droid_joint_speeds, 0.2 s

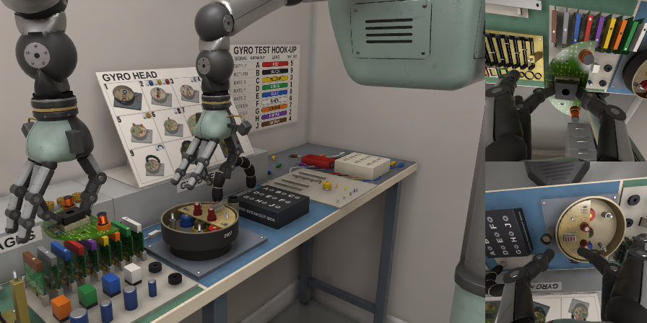R joints 93 3 -111 99 -70 0 98, 426 41 156, 0 -1 -100, 4 100 -1, 36, tips 0 -28 144, 23 101 130, 0 26 147, -23 101 131. L joints 107 67 -124 116 -70 -1 -135, 432 372 182, -1 -1 -100, -2 -100 1, 28, tips 0 23 144, 23 -77 145, 0 -23 146, -23 -80 145. Torso joints 844. Base. Camera -135 651 427, 60 -75 -28, -78 -63 0

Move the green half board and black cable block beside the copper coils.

[-0.20, -0.12, -0.11, -0.24, 0.10, -0.13, -0.05, 0.72, 0.000, 0.000, 0.000, 0.000, 0.000, 0.000, 0.000, 0.000, 0.000, 0.000, 0.000, 0.000, 0.00, -0.01, 0.00, 0.01, 0.00, 0.00, 0.02, 0.90, 0.000, 0.000, 0.000, 0.000, 0.000, 0.000, 0.000, 0.000, 0.000, 0.000, 0.000, 0.000, 0.000, 0.000, 0.000, 0.00]
